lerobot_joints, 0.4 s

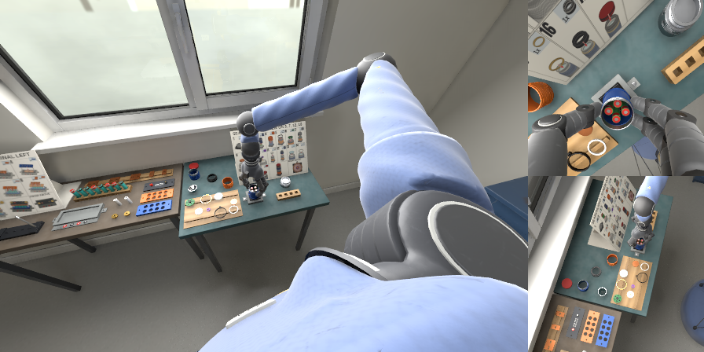R joints 98 55 -117 119 -70 -6 -53, 621 -333 73, 0 0 -100, -91 -42 0, 43, tips 0 -33 176, 15 32 178, -15 33 178. Torso joints 669. Head -35 46. Camera 122 -53 765, 57 -39 -72, -57 -82 0
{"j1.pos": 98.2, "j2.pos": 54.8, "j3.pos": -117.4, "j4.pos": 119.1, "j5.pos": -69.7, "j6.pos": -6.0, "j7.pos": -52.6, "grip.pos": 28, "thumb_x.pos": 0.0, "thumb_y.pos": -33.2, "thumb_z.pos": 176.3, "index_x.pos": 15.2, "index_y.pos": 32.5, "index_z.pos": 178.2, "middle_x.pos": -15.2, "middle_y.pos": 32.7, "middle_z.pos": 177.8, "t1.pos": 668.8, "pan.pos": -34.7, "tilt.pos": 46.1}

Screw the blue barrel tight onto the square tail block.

{"j1.pos": 96.1, "j2.pos": 55.2, "j3.pos": -114.9, "j4.pos": 118.9, "j5.pos": -71.1, "j6.pos": -6.9, "j7.pos": -6.5, "grip.pos": 19, "thumb_x.pos": 0.0, "thumb_y.pos": -20.6, "thumb_z.pos": 172.7, "index_x.pos": 15.2, "index_y.pos": 23.1, "index_z.pos": 176.1, "middle_x.pos": -15.2, "middle_y.pos": 23.5, "middle_z.pos": 175.8, "t1.pos": 670.2, "pan.pos": -34.6, "tilt.pos": 46.0}
